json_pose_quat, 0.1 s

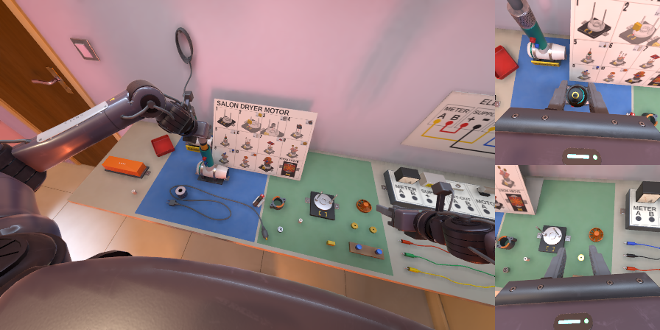R 431 -354 226, 61 11 -79, 17 -99 0, 39. L 573 282 266, 55 -1 -83, -1 -100 0, 33. Base. Camera 127 15 755, 57 12 -81, 21 -98 0
{"right": {"position": [0.431, -0.354, 0.226], "rotation": [0.029, -0.942, -0.081, -0.325], "gripper": 0.039}, "left": {"position": [0.573, 0.282, 0.266], "rotation": [0.004, 0.958, -0.006, 0.288], "gripper": 0.033}, "base": [0.000, 0.000, 0.000]}

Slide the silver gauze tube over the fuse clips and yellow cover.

{"left": {"position": [0.574, 0.283, 0.262], "rotation": [0.000, 0.958, -0.008, 0.286], "gripper": 0.031}}
